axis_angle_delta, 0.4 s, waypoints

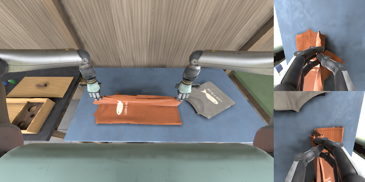R 471 -313 955, -19 -1 -98, -98 2 19, 0, tips 0 3 139, 23 -4 141, 0 14 149, -23 0 143. L 479 285 956, -19 1 -98, 98 0 -19, 0, tips 0 2 141, 23 1 141, 0 -15 147, -23 -5 144. Base. Head 0 55. Camera 128 0 1541, 57 0 -82, 0 -100 0

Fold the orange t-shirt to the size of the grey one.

right position: -4.4 0.1 3.8; rotation: -0.18 -0.98 0.11 1.7; thumb: 0.0 1.3 -0.8; index: 0.0 0.0 0.0; middle: 0.0 -2.1 -0.9; ring: 0.0 -0.5 -0.2
left position: -4.4 0.0 3.9; rotation: -0.17 0.99 0.00 0.4; gripper: 0.0; thumb: 0.0 -1.4 -0.9; index: 0.0 0.0 0.0; middle: 0.0 1.7 -0.6; ring: 0.0 0.7 -0.3
base: 0.0 0.0 0.0
head: -0.1 0.0
